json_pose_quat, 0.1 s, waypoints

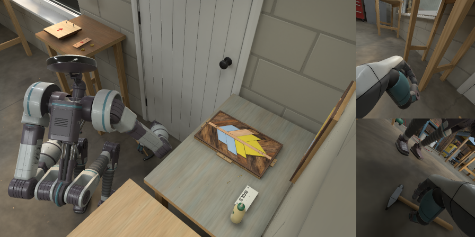R 518 -259 31, -6 7 -100, -67 73 9, 40, tips 22 28 153, 33 88 155, 9 88 154. L 413 204 331, 50 -50 -71, -71 -71 0, 0, tips 24 -49 132, 29 -66 136, 9 -54 85. Base. Camera -811 -694 1897, 68 8 -73, 14 -99 3
{"right": {"position": [0.518, -0.259, 0.031], "rotation": [0.015, 0.362, -0.931, -0.042], "gripper": 0.040, "thumb": [0.022, 0.028, 0.153], "index": [0.033, 0.088, 0.155], "middle": [0.009, 0.088, 0.154]}, "left": {"position": [0.413, 0.204, 0.331], "rotation": [0.147, 0.853, -0.354, 0.355], "gripper": 0.000, "thumb": [0.024, -0.049, 0.132], "index": [0.029, -0.066, 0.136], "middle": [0.009, -0.054, 0.085]}, "base": [0.000, 0.000, 0.000]}

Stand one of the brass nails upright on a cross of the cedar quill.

{"right": {"position": [0.518, -0.259, 0.019], "rotation": [0.015, 0.357, -0.933, -0.043], "thumb": [0.022, 0.027, 0.153], "index": [0.034, 0.088, 0.154], "middle": [0.009, 0.087, 0.154]}, "left": {"rotation": [0.147, 0.852, -0.355, 0.356], "thumb": [0.024, -0.051, 0.133], "index": [0.029, -0.064, 0.135], "middle": [0.009, -0.054, 0.084]}, "base": [0.000, 0.000, 0.001]}
